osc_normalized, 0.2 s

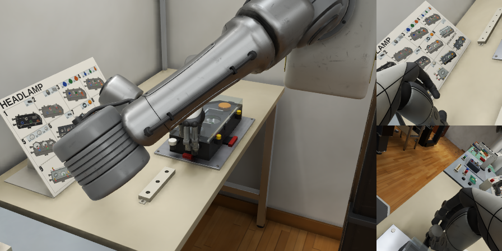R 398 -40 84, -1 -1 -100, -12 99 -1, 19, tips 16 33 134, 27 68 135, 7 68 135, -11 47 60. L 534 181 143, 0 0 -100, -88 48 0, 13, tips 16 -30 122, 18 -72 123, 7 -47 80, -11 -44 71. Base. Camera -32 906 694, 38 -80 -47, -90 -43 -1

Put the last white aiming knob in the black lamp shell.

[-0.001, -0.002, 0.001, -0.003, -0.002, -0.662, 0.91, 0.000, 0.000, 0.000, 0.000, 0.000, 0.000, 0.000, 0.000, 0.000, 0.000, -0.005, 0.035, 0.000, 0.000, 0.000, 0.000, 0.000, 0.000, 0.75, 0.000, 0.000, 0.000, 0.000, 0.000, 0.000, 0.000, 0.000, 0.000, 0.000, 0.000, 0.000, 0.000, 0.000, 0.000]
